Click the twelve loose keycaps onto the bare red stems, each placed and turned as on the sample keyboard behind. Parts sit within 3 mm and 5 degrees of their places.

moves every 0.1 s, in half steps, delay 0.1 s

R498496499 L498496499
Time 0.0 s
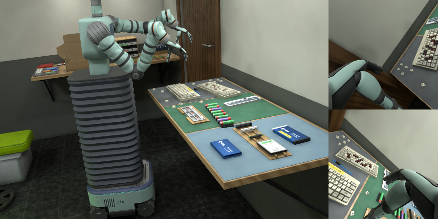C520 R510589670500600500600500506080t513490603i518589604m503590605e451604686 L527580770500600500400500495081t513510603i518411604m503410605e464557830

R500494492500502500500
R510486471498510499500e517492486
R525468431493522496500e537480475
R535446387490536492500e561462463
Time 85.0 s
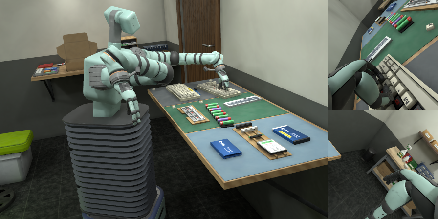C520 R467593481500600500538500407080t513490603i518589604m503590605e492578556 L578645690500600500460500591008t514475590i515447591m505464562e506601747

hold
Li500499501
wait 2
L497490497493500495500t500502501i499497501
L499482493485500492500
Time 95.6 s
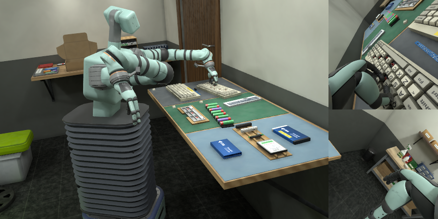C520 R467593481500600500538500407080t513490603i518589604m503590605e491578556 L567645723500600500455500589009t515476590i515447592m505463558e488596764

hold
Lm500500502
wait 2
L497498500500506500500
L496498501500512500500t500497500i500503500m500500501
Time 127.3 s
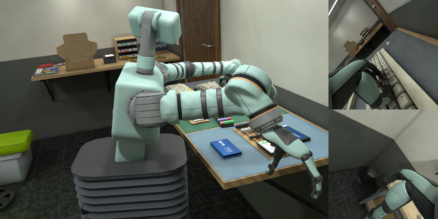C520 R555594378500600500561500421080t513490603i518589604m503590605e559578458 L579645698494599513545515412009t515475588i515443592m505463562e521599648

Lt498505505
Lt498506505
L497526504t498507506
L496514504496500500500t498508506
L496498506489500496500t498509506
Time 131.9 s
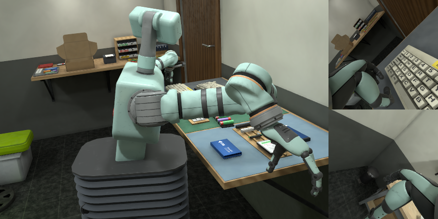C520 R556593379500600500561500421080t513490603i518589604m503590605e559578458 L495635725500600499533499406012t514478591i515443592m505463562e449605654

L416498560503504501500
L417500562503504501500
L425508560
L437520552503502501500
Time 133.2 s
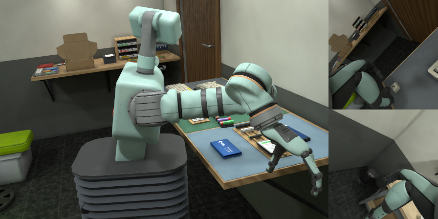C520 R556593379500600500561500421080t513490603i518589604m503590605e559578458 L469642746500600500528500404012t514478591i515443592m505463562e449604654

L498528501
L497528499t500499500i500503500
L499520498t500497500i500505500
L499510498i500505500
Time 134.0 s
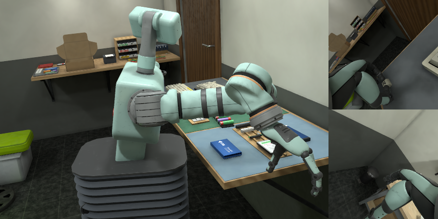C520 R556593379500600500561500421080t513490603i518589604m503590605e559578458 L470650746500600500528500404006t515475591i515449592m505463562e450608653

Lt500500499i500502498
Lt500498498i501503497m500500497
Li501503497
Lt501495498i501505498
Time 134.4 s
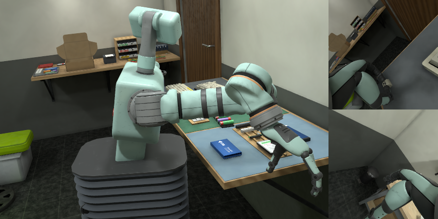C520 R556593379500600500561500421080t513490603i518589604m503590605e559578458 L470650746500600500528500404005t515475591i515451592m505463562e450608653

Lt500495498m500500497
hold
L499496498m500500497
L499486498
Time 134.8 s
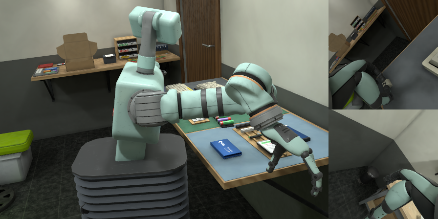C520 R556593379500600500561500421080t513490603i518589604m503590605e559578458 L470650746500600500528500404005t515475591i516451592m505463558e450608653

L499472498
L499462498m500499498
L503456496500502500500
L521446487500510500500
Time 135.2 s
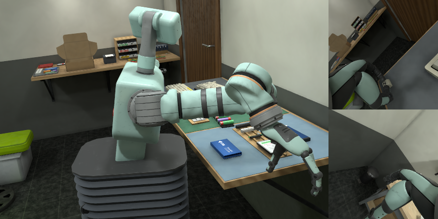C520 R556593379500600500561500421080t513490603i518589604m503590605e559578458 L470646746500600500528500404005t515475591i516451592m505463556e449606654

L543440478500520500500
L567458468500528500500
L581480461500534500500
L588492457497536499500
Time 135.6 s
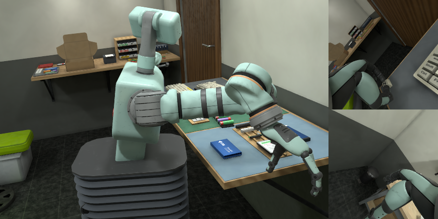C520 R556593379500600500561500421080t513490603i518589604m503590605e559578458 L479635742500600501514501401006t514475591i516451592m505462555e447604654

L591496458497536499500
L591496458499538498500
L591496458499538498500
L591496458499538498500
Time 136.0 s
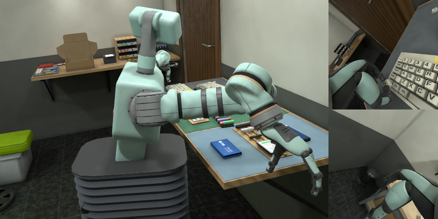C520 R556593379500600500561500421080t513490603i518589604m503590605e559578458 L499635733499600500487500401006t514475591i516451592m505462555e449606654

L591496458499536498500
L591496458499536498500
L591496458499538498500
L590496457499538498500
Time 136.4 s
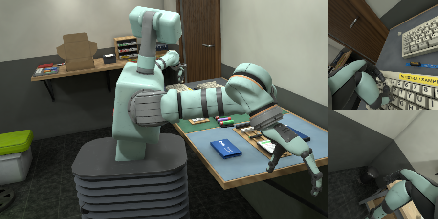C520 R556593379500600500561500421080t513490603i518589604m503590605e559578458 L519635724499600500460500408006t514475591i516451592m505462555e455607656

L588496457500536500500
L589496459499536498500
L591496458499536498500
L591496458501536497500
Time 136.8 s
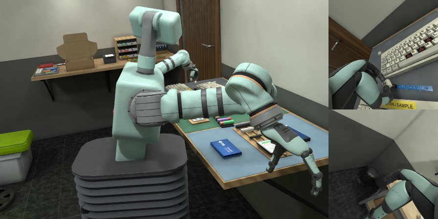C520 R556593379500600500561500421080t513490603i518589604m503590605e559578458 L540635715499600500436499423006t514475591i516451592m505462555e464606658

L587500460499536498500
L578510463499534498500
L567522468499530498500
L544528480499524498500
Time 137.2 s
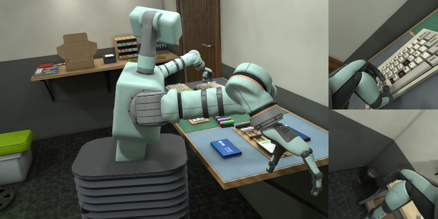C520 R556593379500600500561500421080t513490603i518589604m503590605e559578458 L559636707499600500418499443006t514475591i516451592m505462555e476606659

L521526489501518497500
L506514495501510497500
L498502496
hold
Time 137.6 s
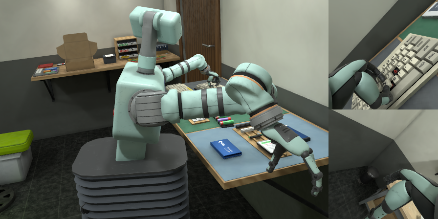C520 R556593379500600500561500421080t513490603i518589604m503590605e559578458 L565642704500600500411500455006t514475591i516451592m505462555e482609658

L499496498500500500500
L499496498
hold
L498496496
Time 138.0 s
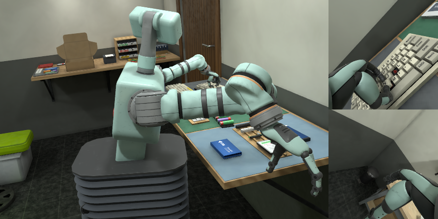C520 R556593379500600500561500421080t513490603i518589604m503590605e559578458 L566642704500600500411500455006t514475591i516451592m505462555e482609658

L500498496
L500502496
L499504498
L499504498
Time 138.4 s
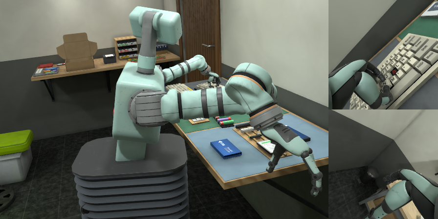C520 R556593379500600500561500421080t513490603i518589604m503590605e559578458 L566643704500600500411500455006t514475591i516451592m505462555e482610658

L499504498t501497499i500503499
Lt500499500i500501500
Lt500501500i500499500
Lt500502500i500498500
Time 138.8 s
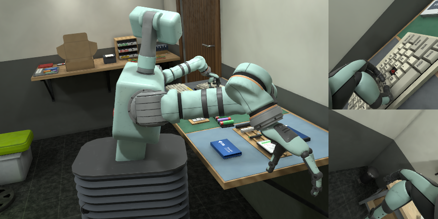C520 R556593379500600500561500421080t513490603i518589604m503590605e559578458 L566644704500600500411500455006t515475591i515451593m505462555e482610657

Lt500503500i500497500
Lt500503500i500497500
Lt500501500i500497500
Lt500499500i500497500
hold
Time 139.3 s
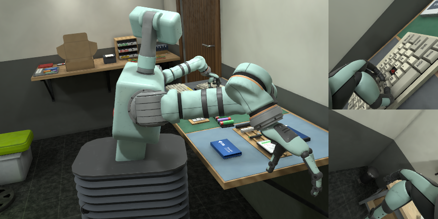C520 R556593379500600500561500421080t513490603i518589604m503590605e559578458 L566645704500600500411500455010t515478591i515448592m505462555e482610657

hold
L496498500500496500500
L494498501500492500500t500497500i499503500m500501508
L496498500500494500500t500494500i500505500
Li500505500
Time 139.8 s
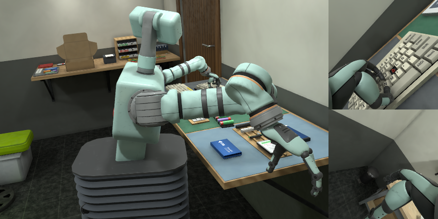C520 R556593379500600500561500421080t513490603i518589604m503590605e559578458 L566645704500600500412500452009t515476591i515447592m505463556e482610658

Li501505500
Lt500502499i500501500
L497498499t500501499i500502499m500500499
Lt500500498m500500498
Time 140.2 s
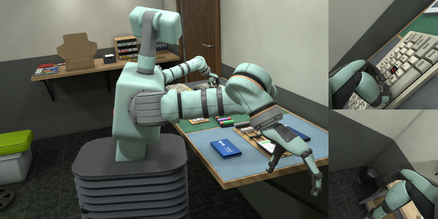C520 R556593379500600500561500421080t513490603i518589604m503590605e559578458 L566645704500600500413500451004t514473591i515451592m505463563e482610658

Lt500498499i500502499
Lt500499500
Li500501500m500500501
Lt500501500i500499500
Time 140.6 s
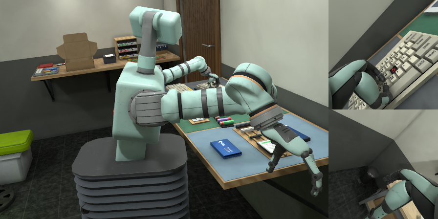C520 R556593379500600500561500421080t513490603i518589604m503590605e559578458 L565645704500600500413500451004t514474590i515452592m505463561e482610658

Lt500502500i500498500
Lt500503500i500497500
Lt500503500i500496500
Lt500503500
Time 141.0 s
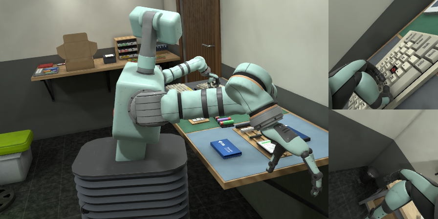C520 R556593379500600500561500421080t513490603i518589604m503590605e559578458 L565645704500600500413500451006t514476590i515451591m505463562e482610658

Li499497500
hold
hold
hold
L499496498500510500500i500499501
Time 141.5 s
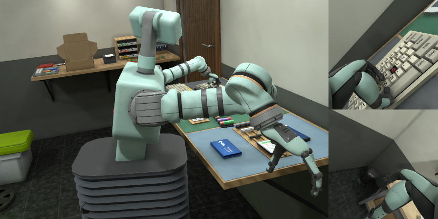C520 R556593379500600500561500421080t513490603i518589604m503590605e559578458 L565645704500600500413500451011t514478590i515447591m505463562e482610658

L499496498500520500500t500497500i500502501
L499498498502516499500t500495500i500504500
Li500505500
Lt500496500i500505500
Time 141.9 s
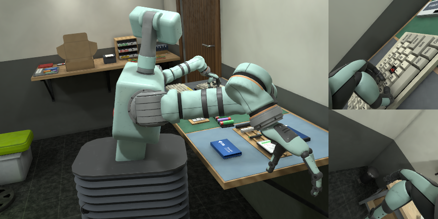C520 R556593379500600500561500421080t513490603i518589604m503590605e559578458 L566645704500600500408500460008t514476590i515448592m505463562e482611657

L496496497t500497500i500505500
Lt500502500i500503500
Lt500501499i500502498
Lm500500499
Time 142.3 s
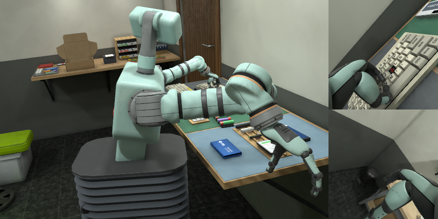C520 R556593379500600500561500421080t513490603i518589604m503590605e559578458 L566645704500600500408500460004t514474591i515452593m505463562e482611657

Li500501499m500500498
hold
hold
Li500499500
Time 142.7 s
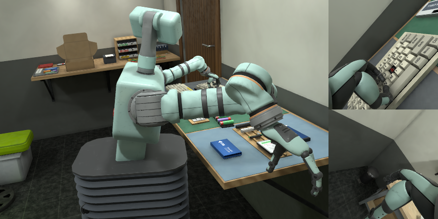C520 R556593379500600500561500421080t513490603i518589604m503590605e559578458 L566645704500600500408500460005t514475590i515452592m505463560e482611657

Lt500501501i499496500m500500501
Li499494500m500500502
Li499494500
hold
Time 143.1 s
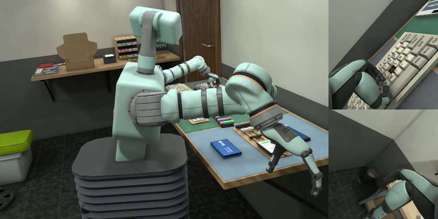C520 R556593379500600500561500421080t513490603i518589604m503590605e559578458 L565645704500600500408500460007t514475590i515449592m505463561e482611657

Lt500501500m500500501
hold
hold
L502488499503500492500t500503500i500498500
L504482500505500484500t500502500
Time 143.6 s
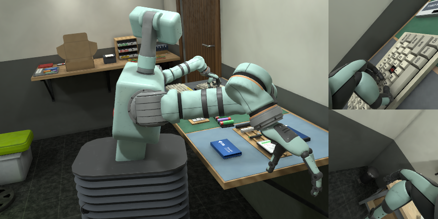C520 R556593379500600500561500421080t513490603i518589604m503590605e559578458 L565645704500600500408500460009t514476590i514445591m505463562e482611657

L513486503509500482500
L521494503509500482500
L516500501505500488500
L504504500
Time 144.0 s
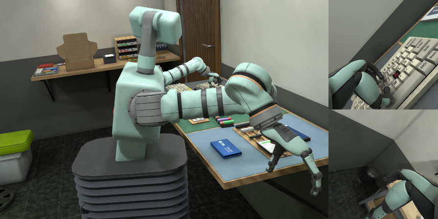C520 R556593379500600500561500421080t513490603i518589604m503590605e559578458 L569643705512599506409514461012t514478590i514443591m505463562e481614656

L499512498
L496518497
L497528499
L498534501t501502503
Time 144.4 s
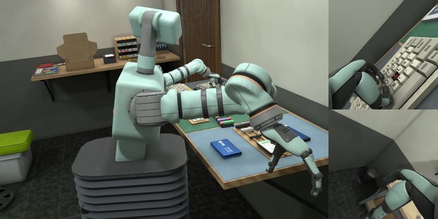C520 R555593379500600500561500421080t513490603i518589604m503590605e559578458 L570645705514599506409516461010t514476588i514443591m505463562e481616656

L499534503
Lt503504504
Lt503506505
Lt504506505
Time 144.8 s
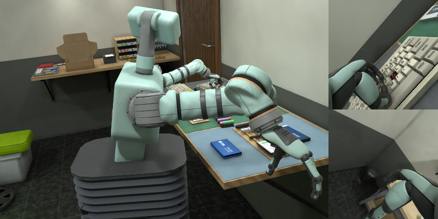C520 R555594378500600500561500421080t513490603i518589604m503590605e559578458 L570645704513599506409515461009t512475587i514443591m505463562e482616656

L500530504t504507506
L500520504t505508506
L500506504t505508507
L499488503t505509506
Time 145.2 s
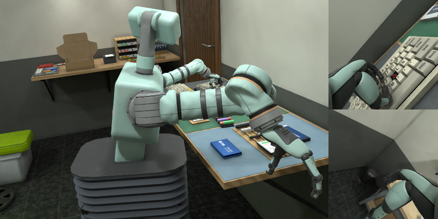C520 R556594378500600500561500421080t513490603i518589604m503590605e559578459 L570645705513599506409514461010t513476589i514443591m505463562e482615656

L496472496499498498500t505508506
L480454474498484501500t503506503
L464442451498470505500t499499499
L449458431496464506500t497495496e444482504
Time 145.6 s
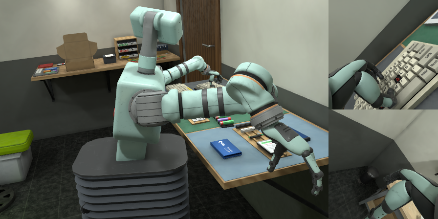C520 R556593379500600500561500421080t513490603i518589604m503590605e559578458 L568638702511599506412513453018t518484595i514443591m505463562e478612657

L443480419493464508500t497495496
L442494417491462509500
L440498416491462509500t499498499
L440498416491462509500
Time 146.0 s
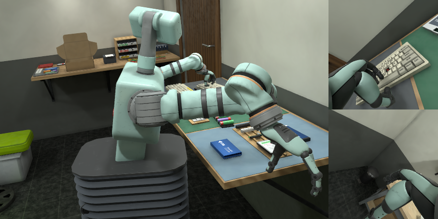C520 R556593379500600500561500421080t513490603i518589604m503590605e559578458 L556635685504600504428506430013t515479591i514443591m505463562e466609657

L440502418493464508500
L443510423494462505500
L451520435496462502500
L468528455498470501500
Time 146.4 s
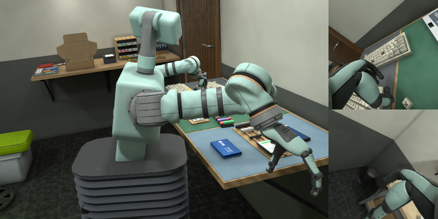C520 R556593379500600500561500421080t513490603i518589604m503590605e559578458 L543637668501600500451501413012t515478591i514443591m505463562e458604657

L484528477499480503500
L491516491499488503500
hold
L497498499
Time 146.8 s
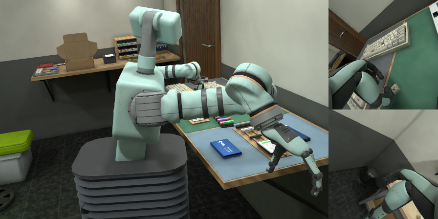C520 R556593379500600500561500421080t513490603i518589604m503590605e559578458 L540642663500600500463500407012t515478591i514443591m505463562e457601658

hold
L497500499
L497510499500502500500
L497522499
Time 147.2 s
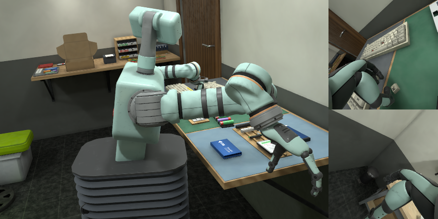C520 R556593379500600500561500421080t513490603i518589604m503590605e559578458 L540642663500600500463500407012t515478591i514443591m505463562e457601658

L496530500500502500500
L496530500t500498500i500503500e496526493
L497522499t500496500i500505500
L499512498
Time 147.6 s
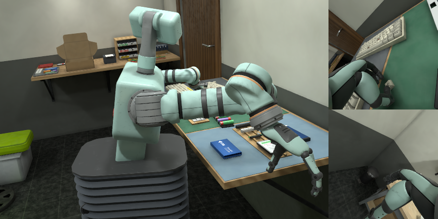C520 R556593379500600500561500421080t513490603i518589604m503590605e559578458 L540649663499600500462500408011t515477591i514444592m505463562e456605656

Lt500497500i501505500
Lt500498500i501505500
Lt500498500i501505500
Lt500499500i500501500
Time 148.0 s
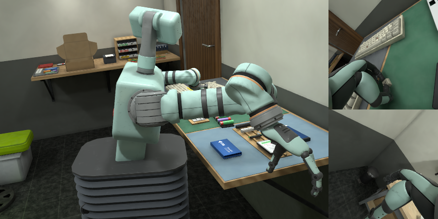C520 R556593379500600500561500421080t513490603i518589604m503590605e559578458 L540650663500600500462500408005t515474591i515450592m505463562e456607656

Lt500500499i500502499m500500499
Lt500498498i500503498m500500497
hold
Lt501496498i501504498m500500497
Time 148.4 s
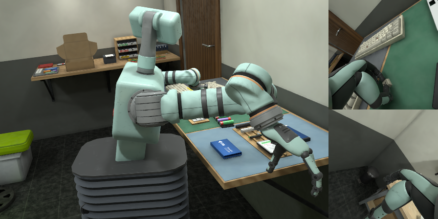C520 R556593379500600500561500421080t513490603i518589604m503590605e559578458 L540650663500600500462500408005t515474590i515450592m505463561e456607656

Lm500500497
hold
L497494499t500496499m500500497
L497476499
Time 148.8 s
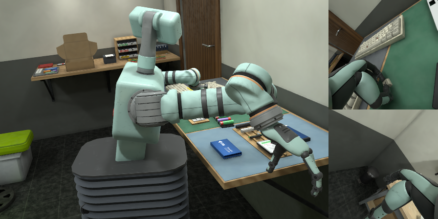C520 R556593379500600500561500421080t513490603i518589604m503590605e559578458 L540650663500600500462500408005t515474590i516451592m505463557e456607656

L499456498
L499438498
L497428499
L497438499
